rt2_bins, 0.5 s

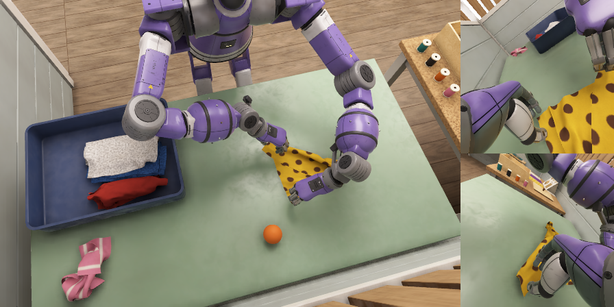R 388 69 55, 0 0 -100, 38 92 0, 31, tips 15 24 124, 21 69 125, 4 70 125, -12 70 122. L 579 113 50, 1 0 -100, -9 100 0, 31, tips 15 -24 124, 21 -69 125, 4 -70 125, -12 -70 122. Base. Camera 766 -184 1040, -36 10 -93, 25 97 1

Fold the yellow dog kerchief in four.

0 127 125 126 127 129 194 173 128 128 128 128 128 128 128 128 128 128 128 128 127 128 127 128 128 130 174 128 128 128 128 128 128 128 128 128 128 128 128 128 128 128
